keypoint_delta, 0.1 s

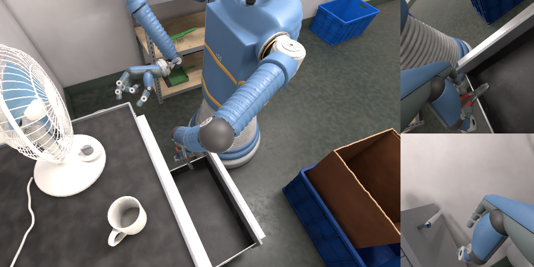R -313 807 708, -30 43 -85, -94 -30 18, 45, tips 27 26 198, 27 123 200, 11 70 119, -19 65 106. L -54 1199 592, -40 92 -5, -79 -37 -49, 21, tips 29 -42 176, 31 -106 178, 11 -72 102, -19 -69 90. Camera 1453, 3 84 54, 100 -3 0

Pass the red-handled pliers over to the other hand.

R521543518514528516508514499t500499500i500501500m500500500r500500500 L479466545495495507469487491t502478492i504522491m500500500r500500500
